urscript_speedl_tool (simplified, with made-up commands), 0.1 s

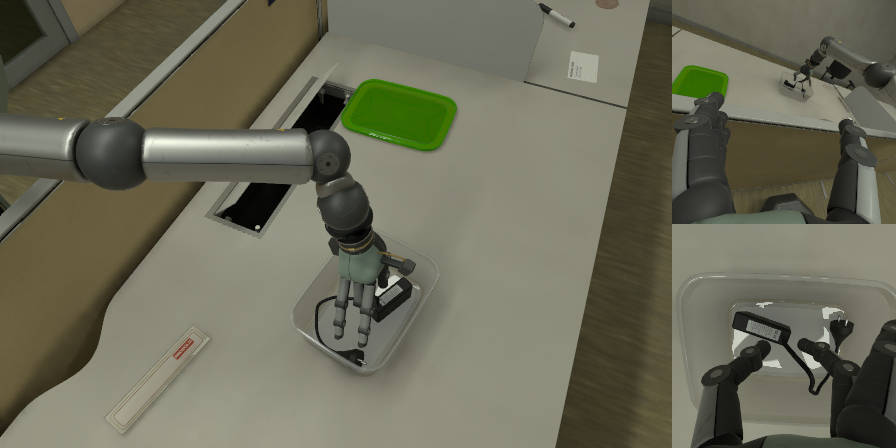R 50 806 421, 24 96 -13, -45 0 -89, 31, tips 0 -25 145, 23 103 129, 0 23 146, -23 102 129. L -363 534 1006, 70 29 -65, -56 -35 -75, 126, tips 0 76 145, 23 -74 147, 0 -74 147, -23 -74 147. Camera 910, -2 81 58, 100 3 0

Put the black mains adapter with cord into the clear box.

right: speedl(in_tool([0.001, 0.004, -0.047, -0.03, 0.09, -0.01]), a=5)
right: rq_move(193)
right: set_thumb([0.000, 0.000, 0.000])
right: set_index([0.000, 0.000, 0.000])
right: set_middle([0.000, 0.000, 0.000])
right: set_ring([0.000, 0.000, 0.000])
left: speedl(in_tool([0.000, 0.000, 0.000, 0.00, 0.00, 0.00]), a=5)
left: rq_move(0)
left: set_thumb([0.000, 0.000, 0.000])
left: set_index([0.000, 0.000, 0.000])
left: set_middle([0.000, 0.000, 0.000])
left: set_ring([0.000, 0.000, 0.000])
